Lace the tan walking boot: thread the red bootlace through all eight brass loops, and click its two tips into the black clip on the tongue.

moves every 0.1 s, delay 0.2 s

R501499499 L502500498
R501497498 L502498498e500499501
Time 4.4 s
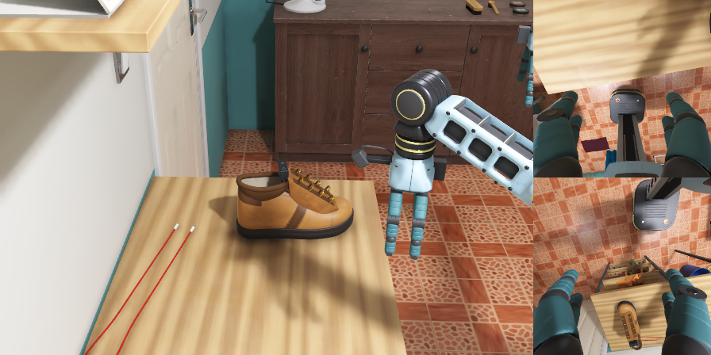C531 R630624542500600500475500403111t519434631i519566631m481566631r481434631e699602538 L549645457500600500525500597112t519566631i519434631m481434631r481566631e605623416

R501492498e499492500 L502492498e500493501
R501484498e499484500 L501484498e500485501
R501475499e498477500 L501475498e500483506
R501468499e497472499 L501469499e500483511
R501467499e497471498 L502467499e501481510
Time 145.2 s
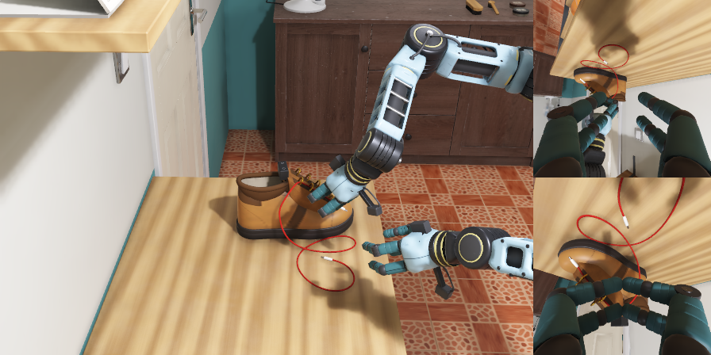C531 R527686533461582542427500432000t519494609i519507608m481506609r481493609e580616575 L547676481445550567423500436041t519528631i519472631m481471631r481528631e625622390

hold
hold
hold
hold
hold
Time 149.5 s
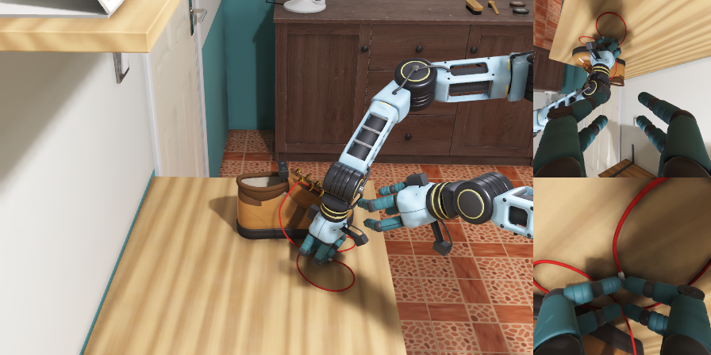C531 R525720531483598513439500421001t519492609i519509609m481509609r481491609e580636578 L544654482445550566423500436041t519528631i519472631m481471631r481528631e626614391

hold
Rt500503499i500496498m500496497r500504497
Ri500497499
hold
hold
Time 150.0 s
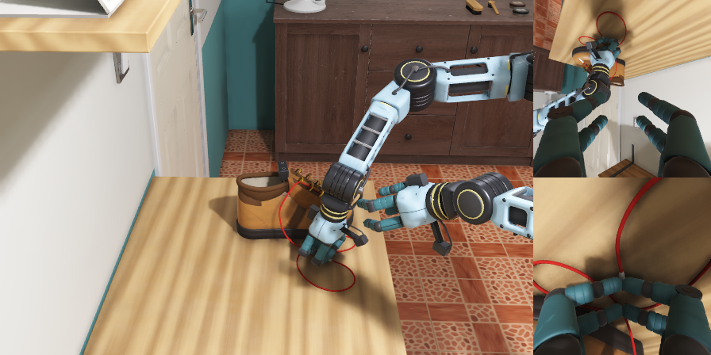C531 R525720531483598513439500421000t519493608i519508608m481506608r481494608e580636578 L544654482445550566423500436041t519528631i519472631m481471631r481528631e627614391

hold
R501500501
R502499501 L501500501
R505497501500504500500
R508497501500508500500
R514497502500514500500i500496498
R518498503500519500500m500496498r500504498
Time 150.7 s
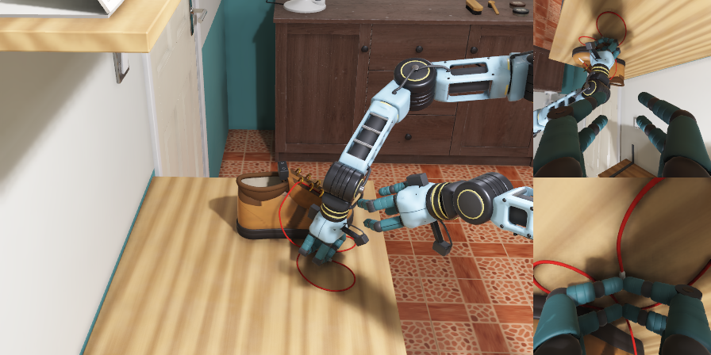C531 R525720531483598513439500421000t519494608i519508609m481506608r481494608e580636578 L544654482445550567423500436041t519528631i519472631m481471631r481528631e627614391

R520499503500522500500
R521499503500524500500i500496497m500495497
R521500503500524500500t500503498i500495496r500505496
R522499503500524500500i500494496m500494496r500506496
R522499502500523500500t500504497i500493495m500493495r500507495
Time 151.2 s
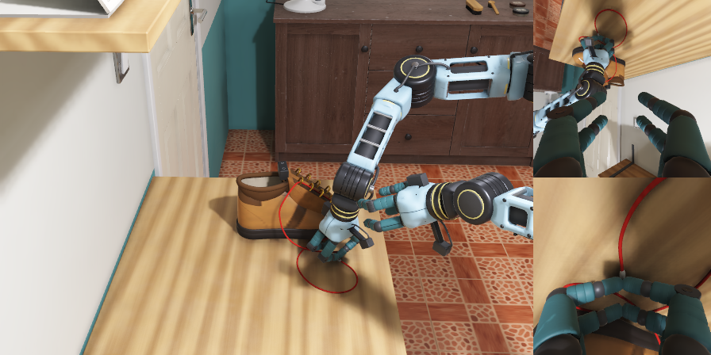C531 R532719532487598517419499442000t519494609i519507609m481506609r481494609e580635580 L544654482445550567423500436041t519528631i519472631m481471631r481528631e627614391

R523499501500523499500i500492494r500508494
R523500500500523499500t500505496m500492494
R523500500500524499500
R523500500499524500500e500498502
R523500499499523500500
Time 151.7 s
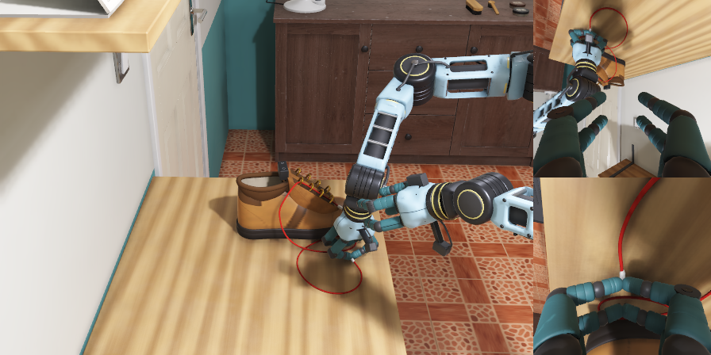C531 R542719532494598521403499474000t519494609i519507609m481505608r481495608e580634582 L544654482445550567423500436041t519528631i519472631m481471631r481528631e627614391

R523500499499523500500
R523500498499523499500
R522500497499524499500
R521500496499523500500
R520499494499524500500
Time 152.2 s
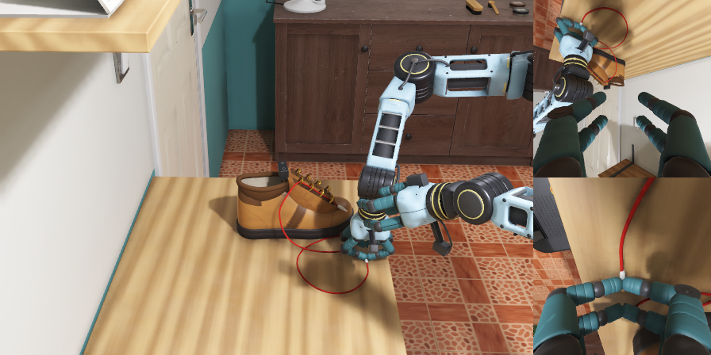C531 R551719531500598521400499506000t519494608i519507609m481505608r481495608e581634584 L544654482445550567423500436041t519528631i519472631m481471631r481528631e627614391

R521499493499523500500
R520500493498523500500
R520500493498523501500
R519501493498523501500
R518501494498523502500
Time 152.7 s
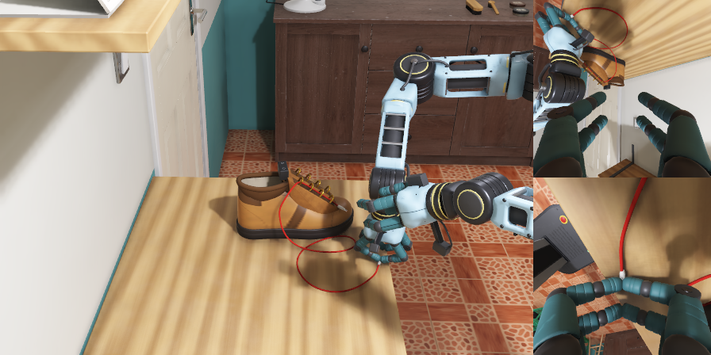C531 R561719528508598517410499545000t519494608i519507609m481505608r481495608e581635585 L544654482445550567423500436041t519528631i519472631m481471631r481528631e627614391

R517502494497523503500
R515502494496522505500
R513503494495522506500
R512503494495522507500
R512503494494522507500t500504497m500493495r500507495
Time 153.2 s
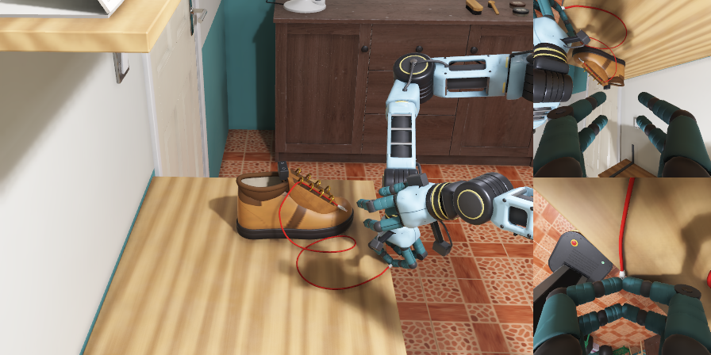C531 R568720525509599510432498573000t519494608i519507609m481505608r481495608e582636588 L544654482445550567423500436041t519528631i519472631m481471631r481528631e626614391

R513503494495521507500t500505497m500492494r500508494
R512503495495519506500
R510502495496516505500i500493495
R506501497497511503500t500504497
R504501499499506502500
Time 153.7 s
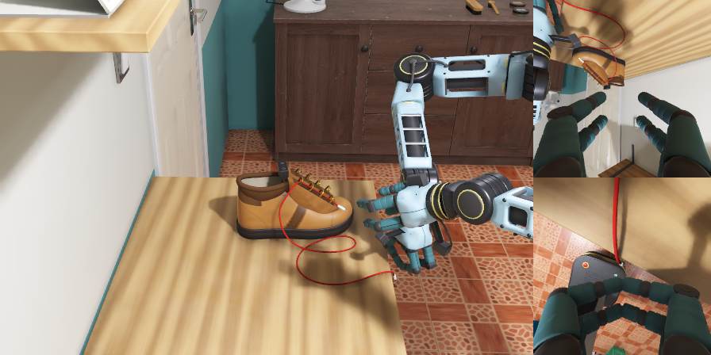C531 R573722522500600501459499591000t519495608i519506608m481505608r481495608e583638591 L544654482445550567423500436041t519528631i519472631m481471631r481528631e626614391

R502500500
R501500500
hold
Rt500502499i500497498m500496497r500504497
Rt500499500i500500499m500499499r500501499
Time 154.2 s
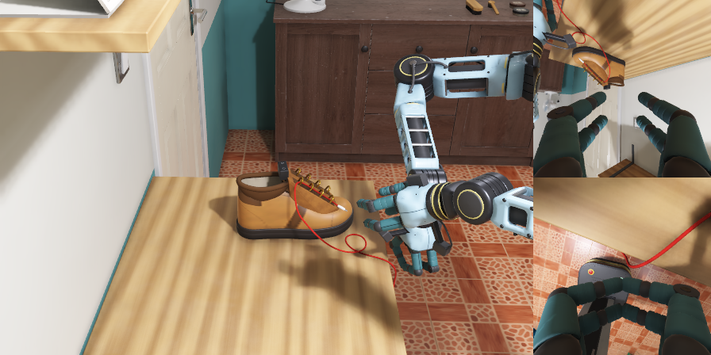C531 R574722521496600499468499595000t519495608i519506608m481505608r481495608e584639592 L544654482445550566423500436041t519528631i519472631m481471631r481528631e626614391

hold
Ri500500499m500499499r500501499
hold
hold
hold
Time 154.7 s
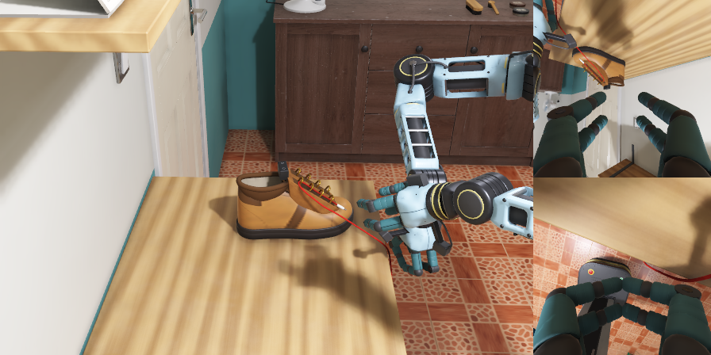C531 R574722521497600499468499595000t519494608i519507608m481506609r481494609e583639592 L544654482445550566423500436041t519528631i519472631m481471631r481528631e626614391

Rt500501500i500498500
hold
hold
Ri500498499
hold
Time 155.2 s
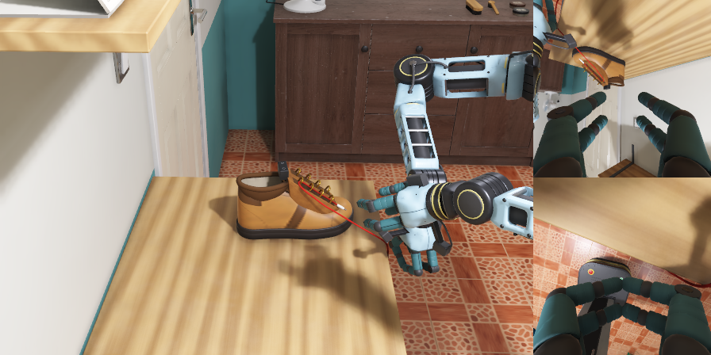C531 R574722521497600499468499595000t519494608i519507609m481506609r481493609e583639592 L544654482445550566423500436041t519528631i519472631m481471631r481528631e626614391

hold
hold
hold
hold
Rm500499499
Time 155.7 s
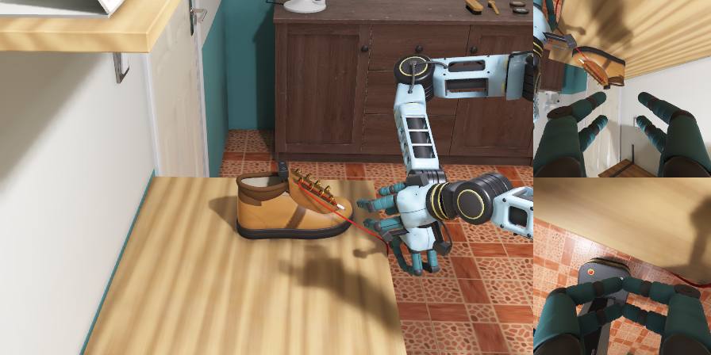C531 R574722521497600499468499595000t519494609i519507609m481506609r481493609e583639592 L544654482445550566423500436041t519528631i519472631m481471631r481528631e626614391

hold
hold
hold
hold
hold
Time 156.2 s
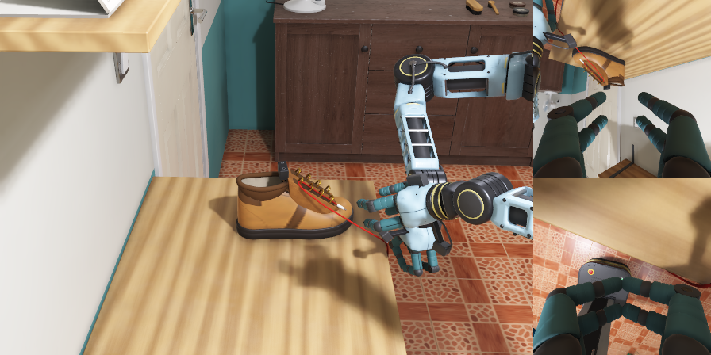C531 R574722521497600499468499595000t519494609i519507609m481507609r481493609e583639592 L544654482445550566423500436041t519528631i519472631m481471631r481528631e626614391

Rt500502500
hold
hold
Rt500501499
hold
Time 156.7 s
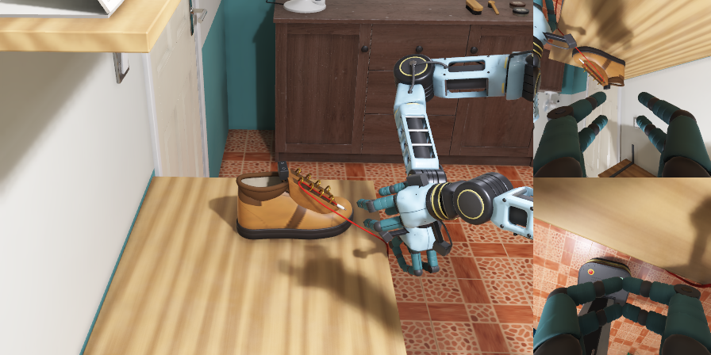C531 R574722521497600499468499595000t519494609i519507609m481507609r481493609e583639592 L544654482445550566423500436041t519528631i519472631m481471631r481528631e626614391

hold
hold
hold
hold
hold
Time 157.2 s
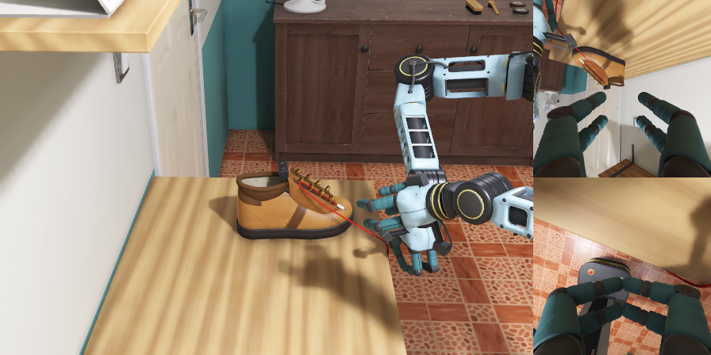C531 R574722521497600499468499595000t519494609i519507609m481507609r481493609e583639592 L544654482445550566423500436041t519528631i519472631m481471631r481528631e626614391

hold
hold
hold
hold
Rm500498499
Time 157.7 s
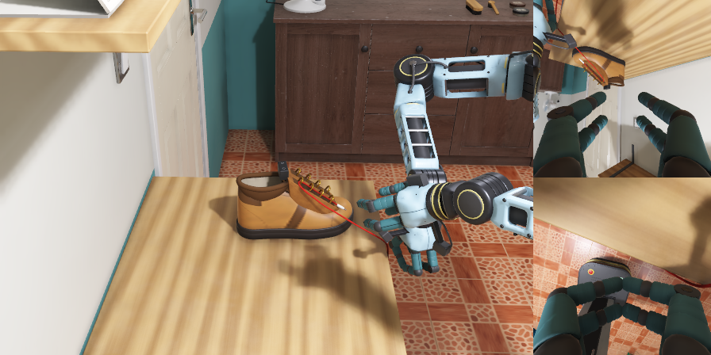C531 R574722521497600499468499595000t519494609i519507609m481507609r481493609e583639592 L544654482445550566423500436041t519528631i519472631m481471631r481528631e626614391

hold
hold
hold
hold
Rt500500499
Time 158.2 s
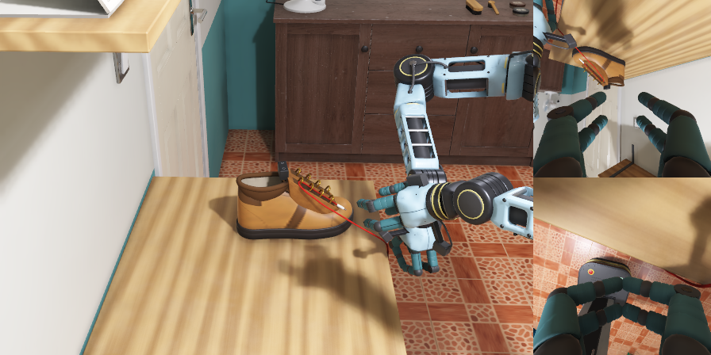C531 R574722521497600499468499595000t519494609i519507609m481507609r481493609e583639592 L544654482445550566423500436041t519528631i519472631m481471631r481528631e626614391

hold
hold
hold
hold
hold
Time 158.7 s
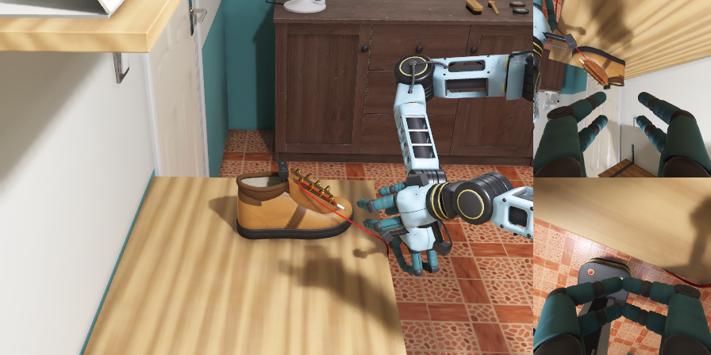C531 R574722521497600499468499595000t519494608i519507609m481507609r481493609e583639592 L544654482445550566423500436041t519528631i519472631m481471631r481528631e626614391

hold
Rt500501500
hold
hold
hold
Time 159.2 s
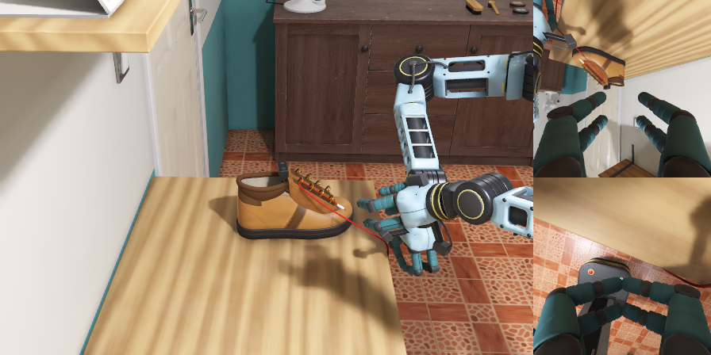C531 R574722521497600499468499595000t519493608i519507609m481507609r481493609e583639592 L544654482445550566423500436041t519528631i519472631m481471631r481528631e626614391

hold
hold
Rt500502499
hold
hold
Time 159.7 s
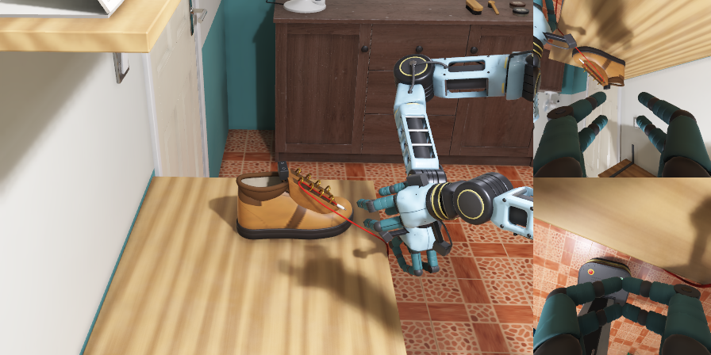C531 R574722521497600499468499595000t519494609i519507609m481507609r481493609e583639592 L544654482445550566423500436041t519528631i519472631m481471631r481528631e626614391

hold
hold
hold
hold
Rt500501500
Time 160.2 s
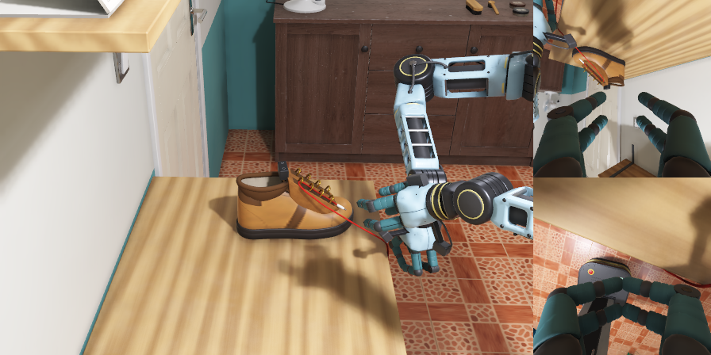C531 R574722521497600499468499595000t519494609i519507609m481507609r481493609e583639592 L544654482445550566423500436041t519528631i519472631m481471631r481528631e626614391

hold
Rt500501499
hold
hold
Ri500499499
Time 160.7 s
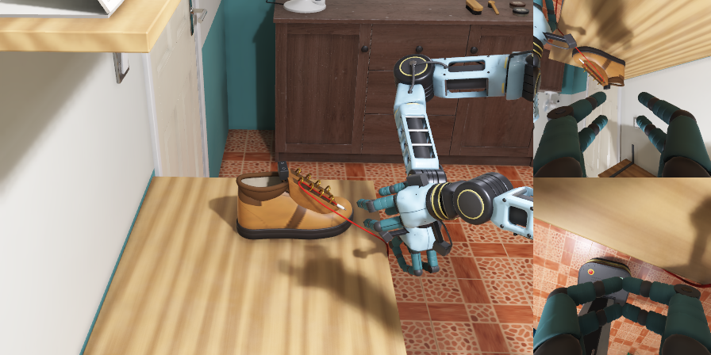C531 R574722521497600499468499595000t519494609i519507609m481507609r481493609e583639592 L544654482445550566423500436041t519528631i519472631m481471631r481528631e626614391

hold
hold
hold
hold
hold
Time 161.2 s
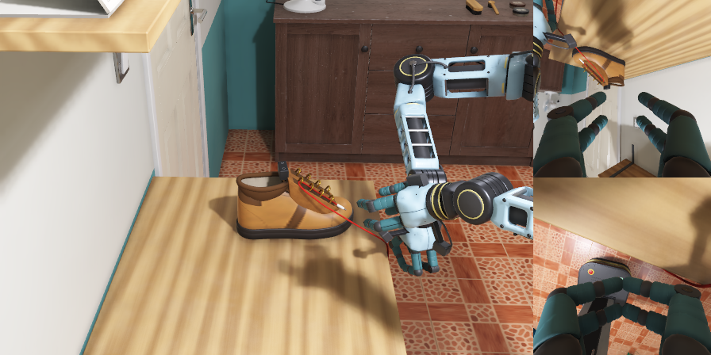C531 R574722521497600499468499595000t519494609i519507609m481507609r481493609e583639592 L544654482445550566423500436041t519528631i519472631m481471631r481528631e626614391

hold
hold
R500495502500501500500
R500488503500503499500
R498477506500507499500
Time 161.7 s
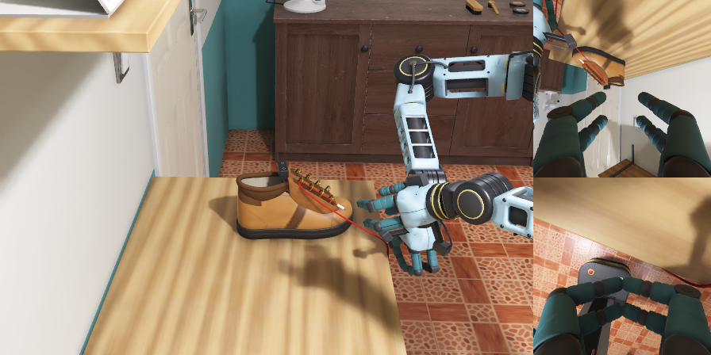C531 R574722521497600499468499595000t519494609i519507609m481507609r481493609e583639592 L544654482445550566423500436041t519528631i519472631m481471631r481528631e626614391

R497469508500510498500e502483511
R494467513500513498500
R492468518500515498500
R488475525500517498500
R485481531500519499500
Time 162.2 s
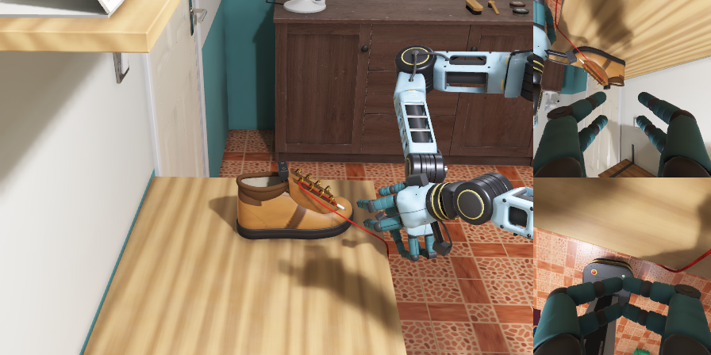C531 R573712523498600499479500598000t519494609i519507609m481507609r481493609e584633596 L544654482445550567423500436041t519528631i519472631m481471631r481528631e627615391

R483486535501519499500
R484489535501519500500
R487491528501515500500
R491494519500510500500i500498499
R496496510500505500500
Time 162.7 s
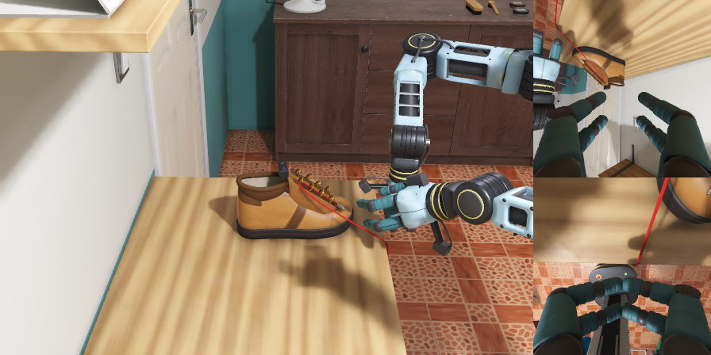C531 R568704535500600499503501600000t519494609i519507609m481507609r481493609e590630607 L544654482445550567423500436041t519528631i519472631m481471631r481528631e627615391

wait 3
R501500500
hold
hold
R501500500
hold
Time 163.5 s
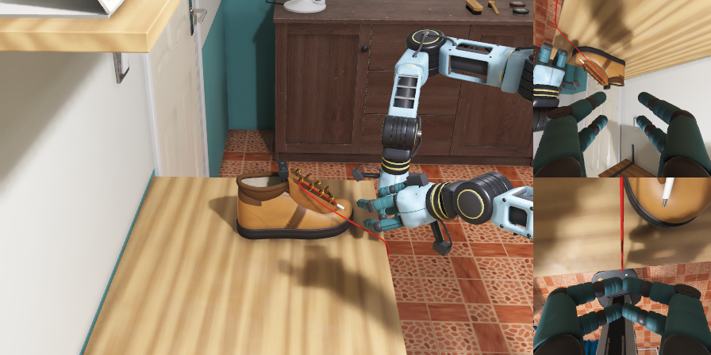C531 R564702541500600500516500599000t519494609i519507609m481507609r481493609e593629610 L544654482445550566423500436041t519528631i519472631m481471631r481528631e626615391

hold
Rt500499503i500500502m500500502r500500502
Rt500487514i500512514m500512514r500488514
Rt500466523i500535523m500536523r500464523
Rt500450519i500551520m500552520r500448520
Rt500456509i500547510m500548510r500452510
R500500500t500474500
Rt500488498i500515498m500515498r500485498
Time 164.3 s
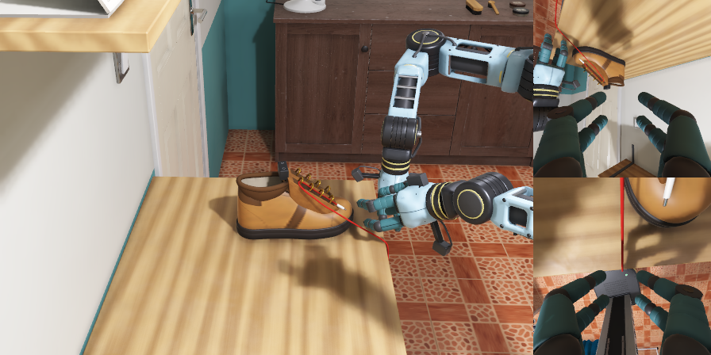C531 R564702541500600500516500599056t519463632i519535631m481535631r481465631e593629610 L544654482445550566423500436041t519528631i519472631m481471631r481528631e627615391

Rt500494498m500506498r500494498
Rt500497499i500503499m500502499r500498499
Rt500511499i500489499m500489499r500511499
Rt500512500
Rt500511500m500489500r500511500
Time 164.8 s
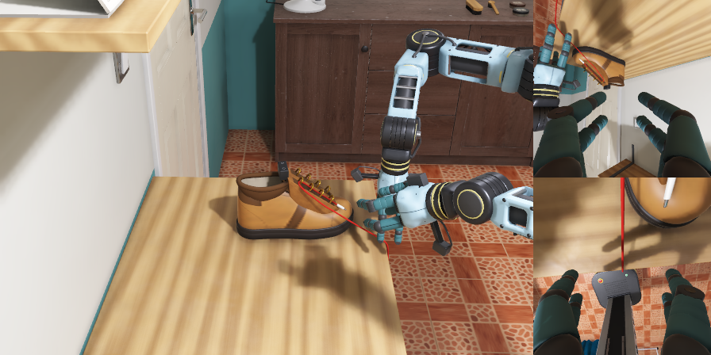C531 R564703541500600500516500599111t519434631i519566632m481566631r481434631e593629610 L544654482445550566423500436041t519528631i519472631m481471631r481528631e627615391

Rt500511500i500490500m500489500r500511500
Rt500512500i500489500m500489500r500511500
Rt500511500i500488500m500489500r500511500
Rt500511500i500489500m500489500r500511500
Rt500512500i500489500m500489500r500511500
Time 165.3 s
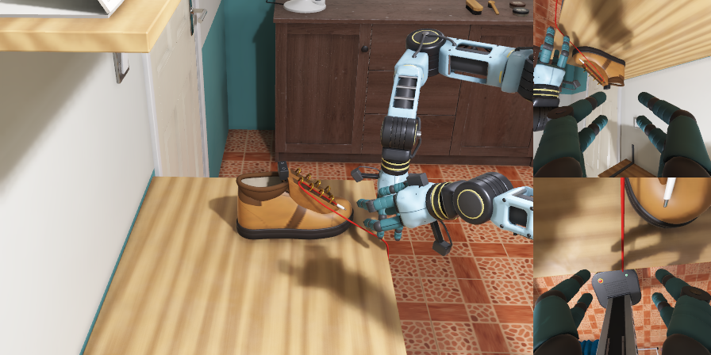C531 R564703541500600500516500599080t519453631i519550631m481549632r481451631e593629610 L544654482445550566423500436041t519528631i519472631m481471631r481528631e627615391

Rt500512500i500489500m500489500r500511500
Rt500512500i500489500m500489500r500511500
Rt500512500i500488500m500488500r500512500
Rt500513500i500488500m500488500r500512500
Rt500506500i500487500m500487500r500513500
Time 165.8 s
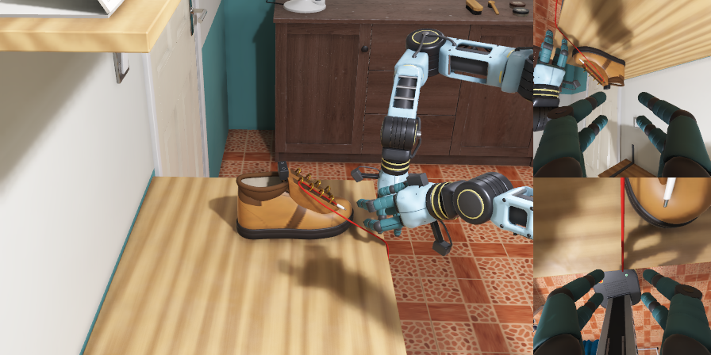C531 R564703541500600500516500599046t519471631i519534631m481534632r481466632e593629610 L544654482445550566423500436041t519528631i519472631m481471631r481528631e627615391

Rt500503499i500492499m500495499r500505499
Rt500505498i500493498m500493498r500507498
Rt500503500i500496500m500495500r500505500
Rt500504499i500494498m500493498r500507498
Rt500506498i500488496m500487496r500512496
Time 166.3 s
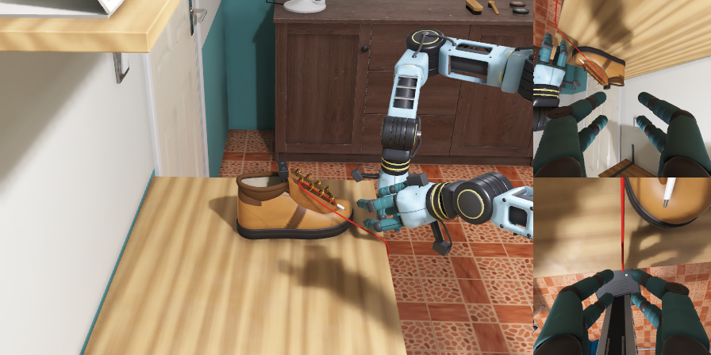C531 R564703541500600500516500599020t519483631i519519631m481520631r481480631e593629610 L544654482445550566423500436041t519528631i519472631m481471631r481528631e627615391

Rt500501500i500498500m500498500r500502500
Rt500497502i500503502m500503502r500497502
Rt500496502
hold
hold
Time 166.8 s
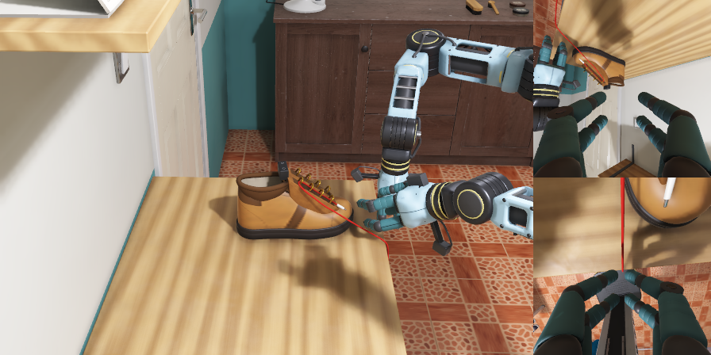C531 R564703541500600500516500599010t519486630i519512630m481512630r481487630e593629610 L544654482445550566423500436041t519528631i519472631m481471631r481528631e627615391

R501504500500501500500m500501500
R502509500
R502516500
R502520501
R501520501501500500500
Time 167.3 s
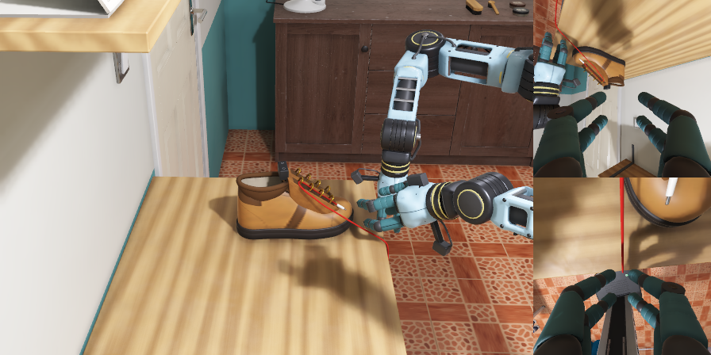C531 R564705541500600500516500599015t519484631i519516631m481516631r481484631e593630610 L544654482445550566423500436041t519528631i519472631m481471631r481528631e627615391

R501517501
R501512501
R501509501
R501506500
hold
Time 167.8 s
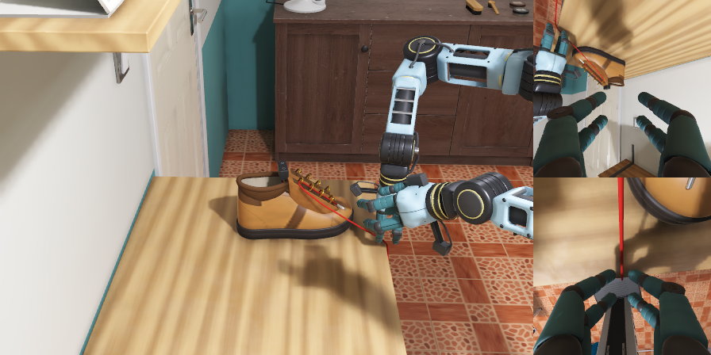C531 R564712541500600501516499599015t519484631i519516631m481516631r481484631e592633609 L544654482445550566423500436041t519528631i519472631m481471631r481528631e626615391

hold
hold
Rt500505500i500495500m500495500r500505500
hold
Rt500505500i500495500m500495500r500506500
Rt500505500i500495500m500495500r500506500
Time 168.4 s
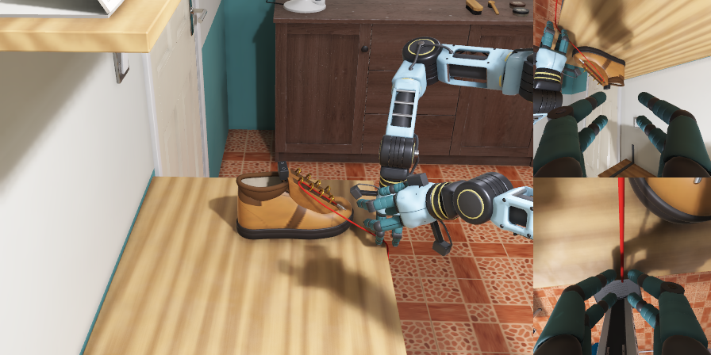C531 R564713541500600500516499599011t519487631i519514631m481514631r481486631e592634608 L544654482445550566423500436041t519528631i519472631m481471631r481528631e627615391

Rt500505500i500495500m500495500r500506500
Rt500505500i500495500m500495500r500506500
Rt500506500i500494500m500495500r500506500
Rt500507499i500493499m500494499r500506499
Rt500504498i500497498m500493499r500506499
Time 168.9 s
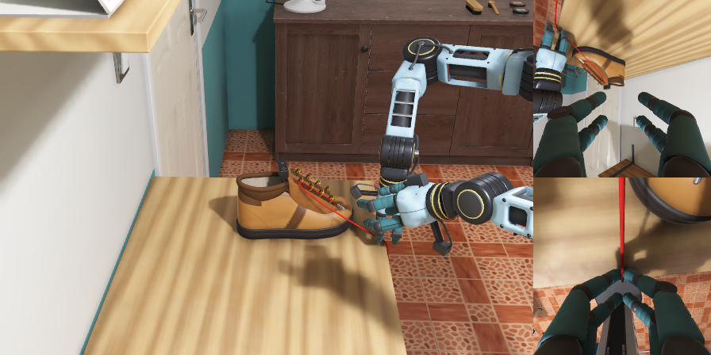C531 R564713541500600500516500599001t519492632i519509632m481508632r481494632e592634608 L544654482445550566423500436041t519528631i519472631m481471631r481528631e627615391

Rt500505498i500495498m500494499r500504499
Rt500510495i500486494m500489495r500512494
Rt500516492i500478489m500481489r500520488
Rt500520490i500472485m500476485r500526484
hold
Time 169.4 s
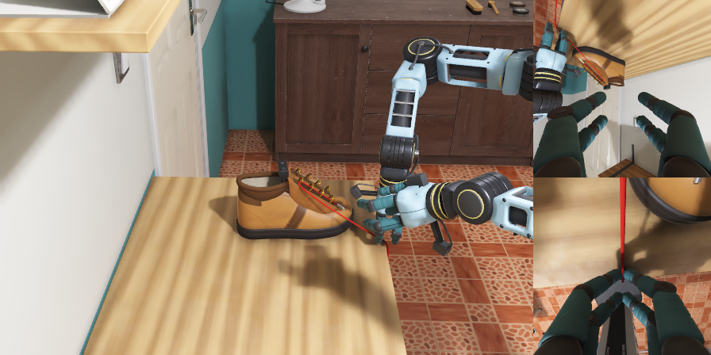C531 R564713541500600500516500599000t519493633i519509632m481506632r481495632e592634608 L544654482445550566423500436041t519528631i519472631m481471631r481528631e627615391

Rr500524485
Rt500519490
R501498500
R501496500499501500500
R500491500499502501500e501492503
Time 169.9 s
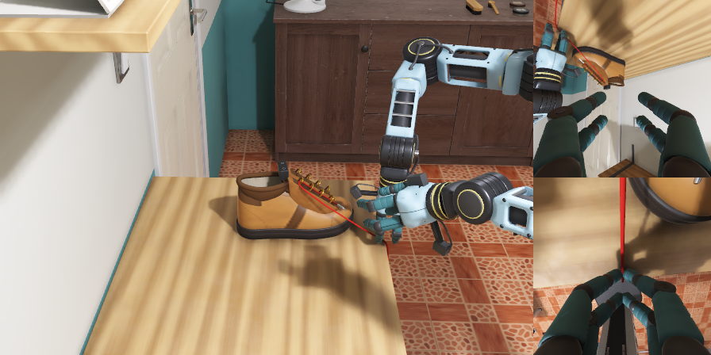C531 R564713541500600500516500599000t519493632i519509632m481506632r481496632e592634608 L544654482445550566423500436041t519528631i519472631m481471631r481528631e627615391

R500485500498503501500
R499481499498503501500
R499478499498503501500
R499478499498503502500
R499477498498504502500
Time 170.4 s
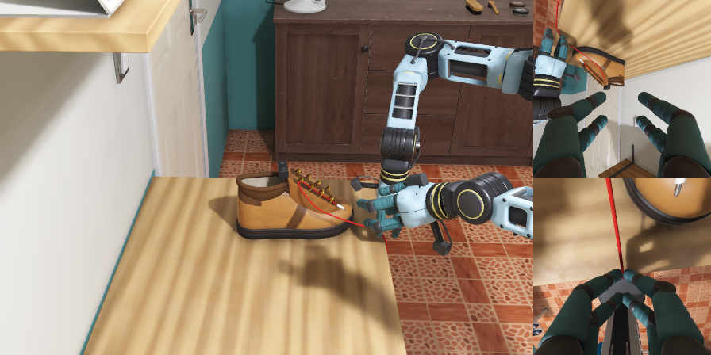C531 R564708541499600498520502598000t519493632i519509632m481506632r481496632e592631610 L544654482445550566423500436041t519528631i519472631m481471631r481528631e627615391

R499474498497506502500
R499471499496508503500
R499468498495509504500
R498466498494511504500
R498465498494511505500
